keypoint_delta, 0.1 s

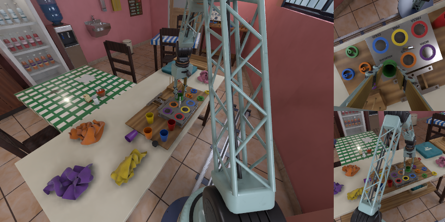R 100 604 803, 0 100 0, -90 0 -44, 48. Base. Head -22 44. Camera 700, 0 70 71, 100 0 0

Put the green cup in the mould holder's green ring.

R500500501515500505485500491 B500500500 E501500
